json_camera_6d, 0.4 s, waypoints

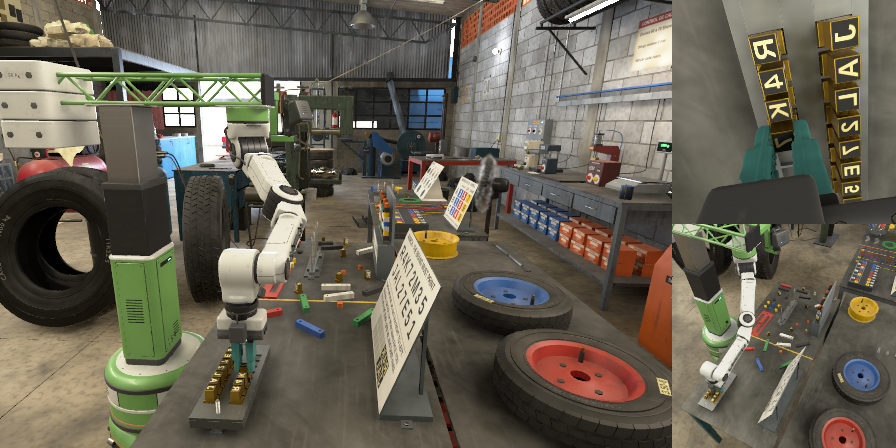R -198 305 865, -1 97 25, -100 -2 4, 17. Base. Camera 588, 1 -97 -25
{"arm": {"position": [-0.198, 0.305, 0.865], "rotation": [-0.044, 0.249, -0.967, -0.999, -0.017, 0.041], "gripper": 0.017}, "base": [0.000, 0.000, 0.000]}

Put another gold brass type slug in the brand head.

{"arm": {"position": [-0.198, 0.313, 0.867], "rotation": [-0.045, 0.249, -0.967, -0.999, -0.018, 0.042], "gripper": 0.000}, "base": [0.000, 0.000, 0.000]}
